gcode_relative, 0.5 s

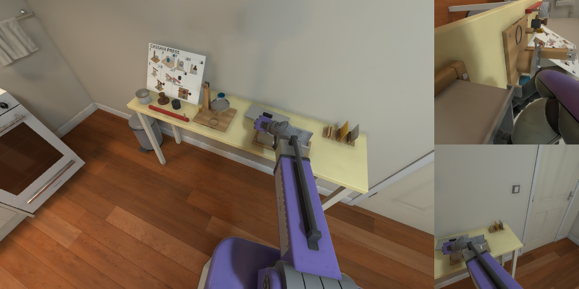R 743 136 84, 71 -16 -68, 15 99 -7, 17, tips 15 31 122, 24 64 123, 7 64 123, -8 30 72, -18 31 65. Base. Head 16 53. Camera 27 192 817, 58 16 -80, 27 -96 0

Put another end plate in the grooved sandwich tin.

G91 G1 X0.2 Y-0.4 Z24.9 A0.0 B0.0 C0.0 S17.7
M100 (middle) -1.0 -0.1 0.0
M100 (ring) 0.1 -0.2 3.8
M100 (little) -0.8 0.4 5.2
